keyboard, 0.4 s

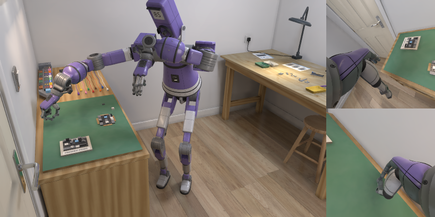R -609 725 1292, 0 100 0, -75 0 -66, 3, tips 18 34 106, 18 59 107, 6 44 67, -10 41 60. L -114 516 1228, 0 100 0, 31 0 95, 96, tips 15 12 123, 21 -106 124, 4 -106 125, -13 -107 122. Base. Camera 766, 0 46 89, 100 0 0

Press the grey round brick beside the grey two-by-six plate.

R> d6 e1 x3 middle 0 1 -1 ring 0 1 -1
